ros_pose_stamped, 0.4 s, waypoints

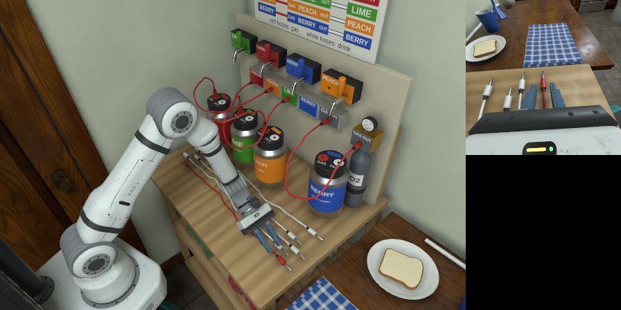R 418 -321 50, -25 -77 -59, -95 30 0, 26. Base. Camera -83 -614 966, 57 47 -67, 56 -82 -9
pose: {position: {x: 0.4178, y: -0.3211, z: 0.0496}, orientation: {x: 0.527, y: -0.719, z: 0.266, w: 0.368}}
gripper: {position: 0.0264}
base: {forward: 0.0000, left: 0.0000, turn_left: 0.000}

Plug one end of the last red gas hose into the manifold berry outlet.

pose: {position: {x: 0.4078, y: -0.3479, z: 0.0254}, orientation: {x: 0.516, y: -0.723, z: 0.267, w: 0.374}}
